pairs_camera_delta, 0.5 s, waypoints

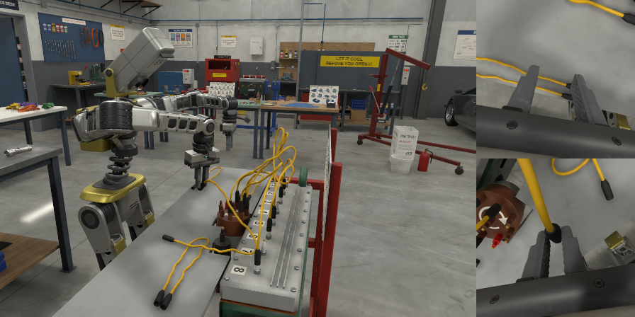R -127 86 1168, -8 93 36, -79 16 -59, 16. L -42 -56 1639, -2 96 29, -16 28 -95, 41. Base. Camera 610, 2 -96 -28

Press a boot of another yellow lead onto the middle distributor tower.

R: position x=-4 y=+0 z=+33 rotation rx=-10.8 ry=-10.9 rz=-14.6 grip=-16 | L: position x=+0 y=+0 z=+0 | base forward=+0 left=+0 turn_left=+0.0
